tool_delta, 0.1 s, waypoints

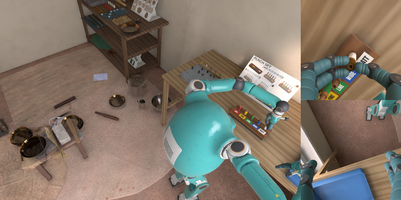R 719 1068 397, 0 100 0, -32 0 95, 126, tips 0 -75 146, 12 74 147, -12 74 147. L 825 1203 827, 7 99 9, -35 11 -93, 8, tips 0 14 129, 12 -11 131, -12 -10 131. Base. Camera 1306, 0 75 66, 100 0 0

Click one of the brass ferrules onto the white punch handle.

R501500499 L500501506500500500492t500488493i500512492m500509495 B500500500
